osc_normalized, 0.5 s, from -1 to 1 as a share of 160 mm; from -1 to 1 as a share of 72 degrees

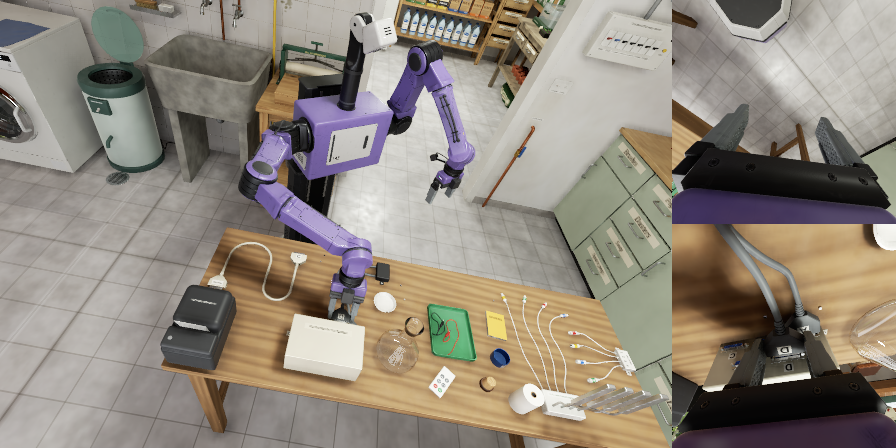R 640 -310 906, 27 -20 -94, 61 79 0, 53. L 391 274 965, 0 0 -100, 0 100 0, 94. Base. Camera 980 -683 1790, -54 44 -72, 49 86 16

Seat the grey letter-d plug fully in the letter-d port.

[0.066, -0.049, -0.008, -0.010, -0.012, 0.005, 0.08, 0.000, 0.000, 0.000, 0.000, 0.000, 0.000, -1.00, 0.000, 0.000, 0.000]
